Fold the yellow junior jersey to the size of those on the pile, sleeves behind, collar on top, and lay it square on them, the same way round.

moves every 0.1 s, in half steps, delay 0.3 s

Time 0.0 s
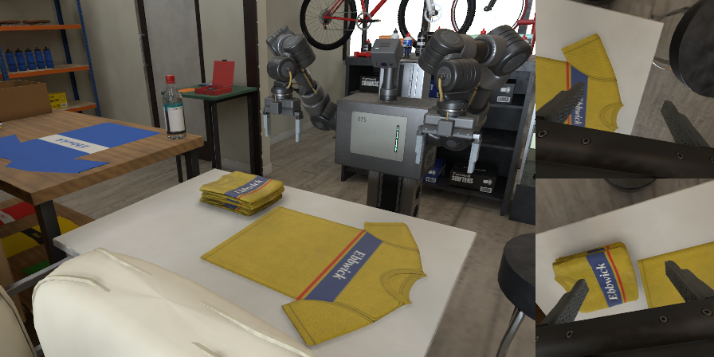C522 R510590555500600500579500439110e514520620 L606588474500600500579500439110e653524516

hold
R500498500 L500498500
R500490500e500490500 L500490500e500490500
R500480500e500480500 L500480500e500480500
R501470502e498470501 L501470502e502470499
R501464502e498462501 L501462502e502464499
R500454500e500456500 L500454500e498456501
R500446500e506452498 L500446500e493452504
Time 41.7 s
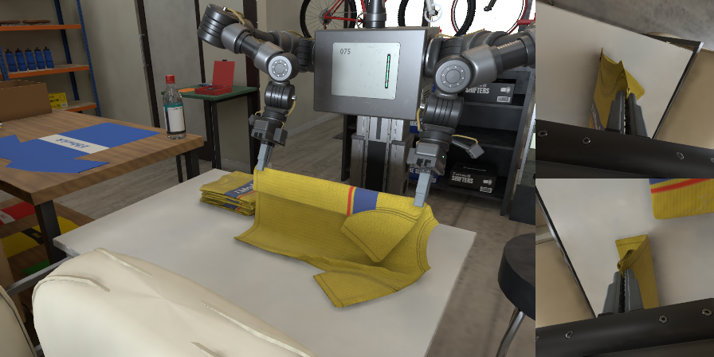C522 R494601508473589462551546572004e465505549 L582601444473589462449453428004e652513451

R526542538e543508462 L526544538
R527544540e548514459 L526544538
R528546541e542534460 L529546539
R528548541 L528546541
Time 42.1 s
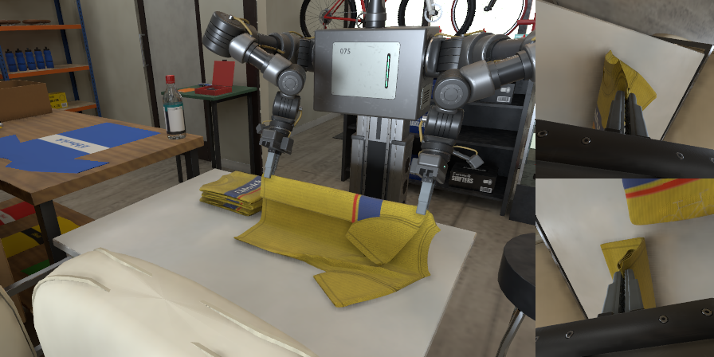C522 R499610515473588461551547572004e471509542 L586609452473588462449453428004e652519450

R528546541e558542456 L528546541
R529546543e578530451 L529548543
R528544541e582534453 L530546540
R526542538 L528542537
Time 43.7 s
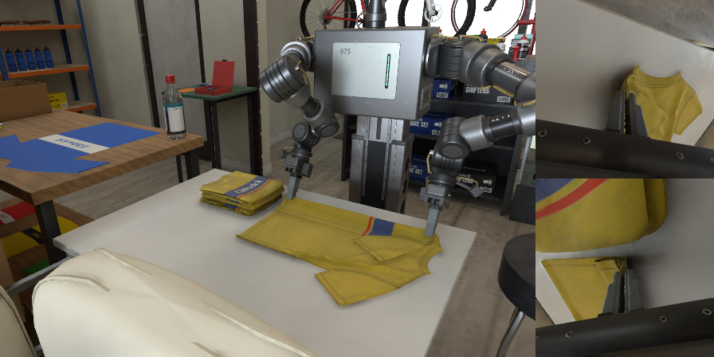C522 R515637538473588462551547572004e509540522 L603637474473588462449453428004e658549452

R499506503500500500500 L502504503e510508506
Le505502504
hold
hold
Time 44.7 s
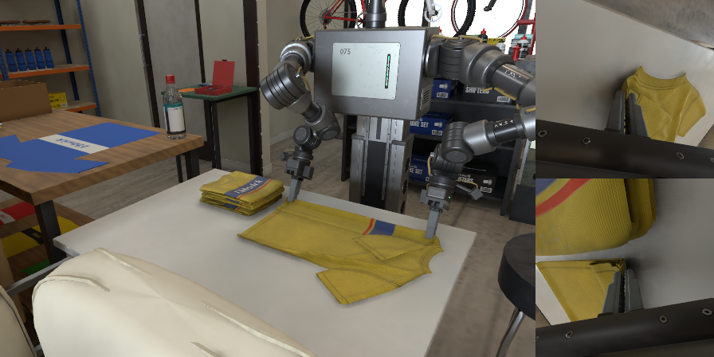C522 R516639539473588462551547572004e509543523 L604639476473588462449453428004e660550453

hold
hold
hold
hold
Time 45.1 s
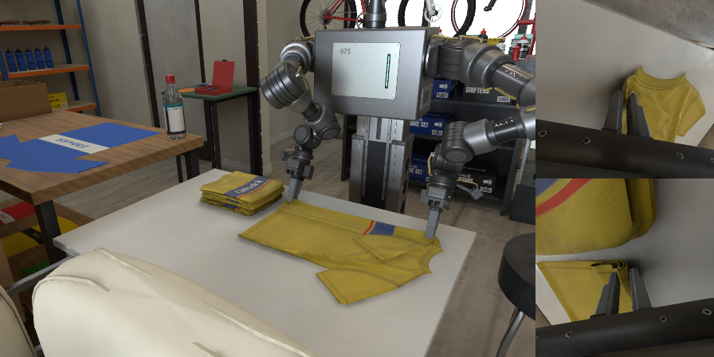C522 R516639539473588462551547572016e509543523 L604639476473588462449453428016e660550453

R500498500500500500510 L500498500500500500509
R500496500 L500496500
R501496502500500500519 L500496500500500500510
R501496502 L500494500
R499494503502500499510 L498494501502500499509
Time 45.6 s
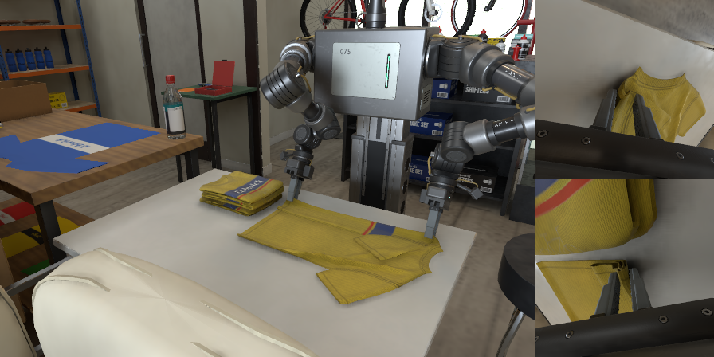C522 R516638539473588462551547572026e509543523 L604638476473588462449453428031e659550453

R498490501503500498500 L498492501
R498490501505500497500e474474503 L498490501504500495500
R498488501507500496500e468466504 L500486500506500494500e468474488
R498482501509500492500e445456513 L499480498509500492500e477472492
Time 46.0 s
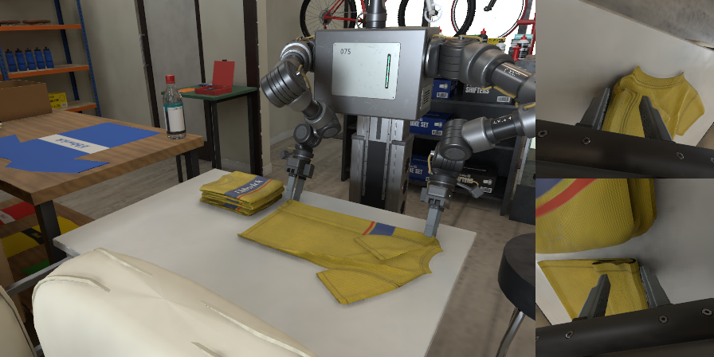C522 R516637539474589463551546573044e508541523 L604637476473589463449454427044e657548452

R497474499513500490500e415450525 L501476497513500490500e488464495
R498468497515500489500 L498470497516500488500e487450494
R497466495518500487500 L495466496518500487500e491444496
R496464493517500486500 L494464494518500487500e495446496
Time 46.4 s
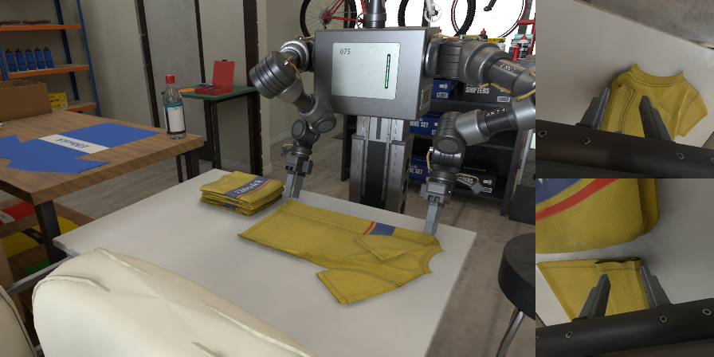C522 R515633539478593470553537576044e498533525 L604633475478593470446463424044e652542450

R495462491515500487500 L494462490516500488500
R491462489515500489500 L492462486515500489500
R487462482515500489500 L487460482513500490500
R484462477515500489500 L485462478513500490500
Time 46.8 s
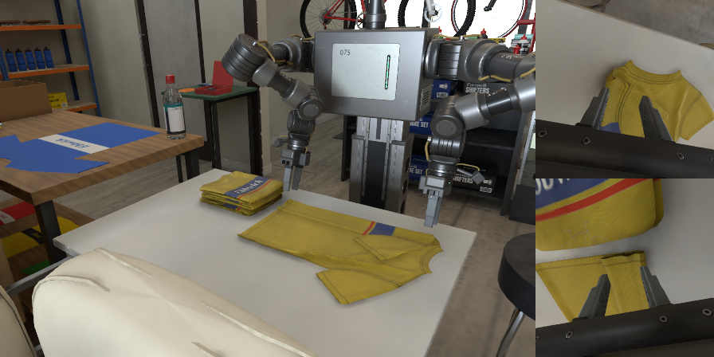C522 R515627538486597479556525579044e479522534 L603627474485597480444475421044e651531449

R481462474513500490500 L481462474513500490500
R480462472511500491500 L479462471513500490500
R479462471511500491500 L478462469511500491500
R480464470509500492500 L479464471509500492500
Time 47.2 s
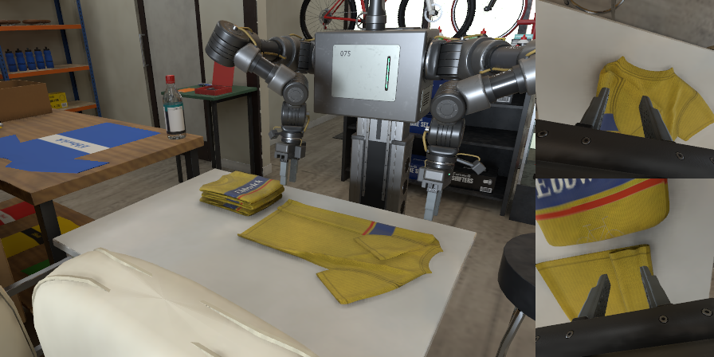C522 R512619533492599489557513581044e468513544 L600619470492599489443486419044e651522449

R479466471509500495500 L480466472508500493500e484468500
R480470472509500495500 L480468472509500495500e487470501
R481474474509500495500 L481474474509500495500
R487482482 L487482482
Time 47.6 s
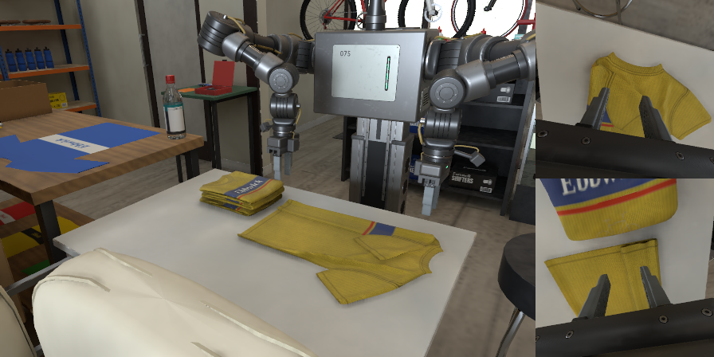C522 R507610527498600497557504582044e463507550 L595610463498600497442496419044e649516450

R494490490 L492488491
hold
hold
hold
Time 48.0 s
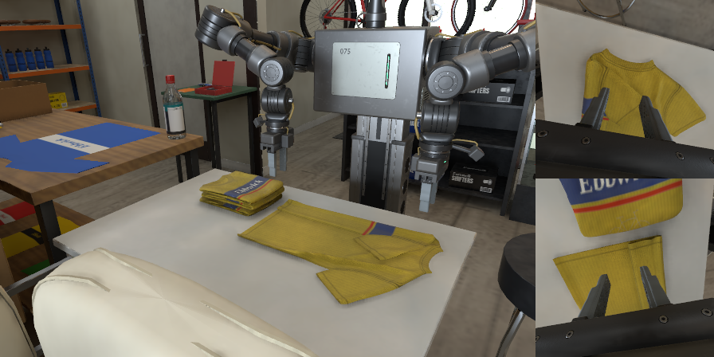C522 R505607523500600500557500582044e462504552 L593607460500600500442500419044e647512450

R493506492 L488508491
R488512484 L474514483
R483518478 L463518475
R481520474 L456518472
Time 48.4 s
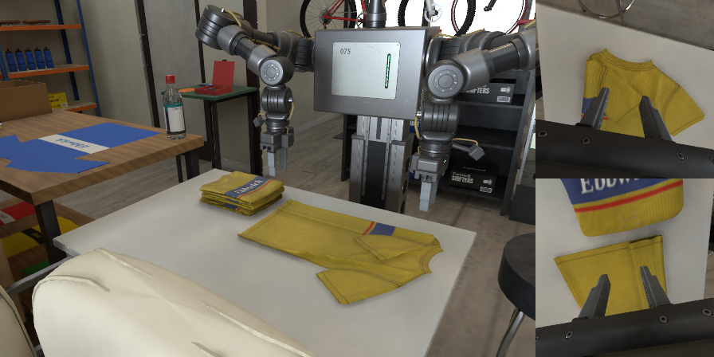C522 R504608523500600500557500582044e462505552 L591608459500600500442500418044e646513450

R478522469 L452522468
R478524466e504516491 L445524465
R476526463e504514491 L441526462
R475526461500500500497 L438526460
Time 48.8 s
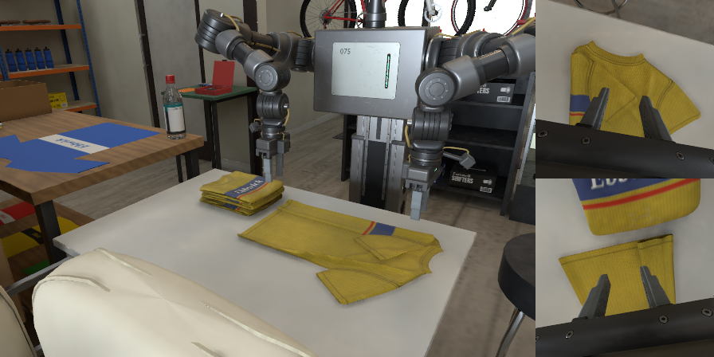C522 R501612518500600500557500582044e462508551 L584612454500600500442500418044e638516449

R472528459 L437528458
R472530459500500500496 L434528457500500500497e426520508
R472530459 L434530457e424520511
R472530459 L433530455
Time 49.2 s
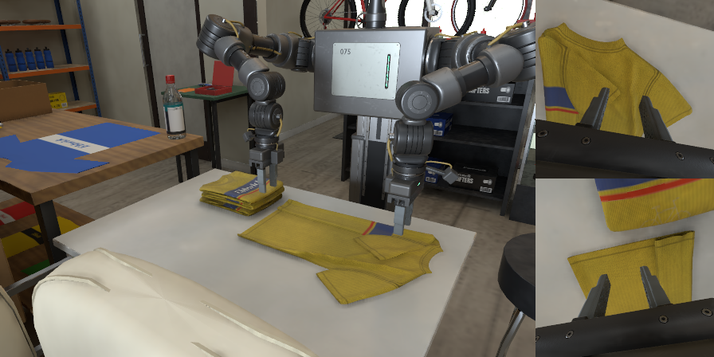C522 R495618509500600501557500582044e463512548 L570618445500600500442500418044e626520449

R472530459 L436530456
R474528459 L438526457
R476526463 L440526460
R477524465 L444526463
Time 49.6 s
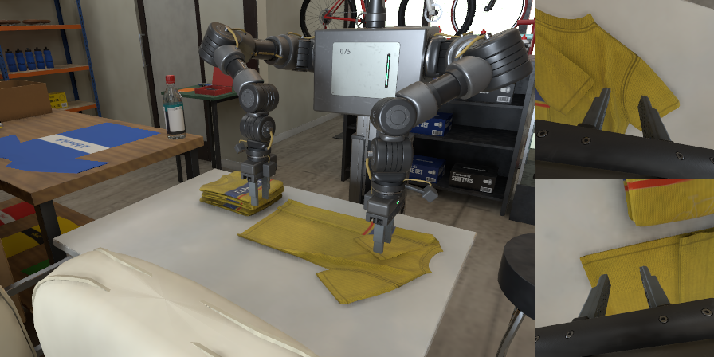C522 R490623502500600501557499582040e465518545 L558623437500600501442501419041e610525452

R477522467 L448524465
R480520470500500500497e506534490 L453522467
R483518475e507534492 L459518473
R486516480e508522491 L466514478
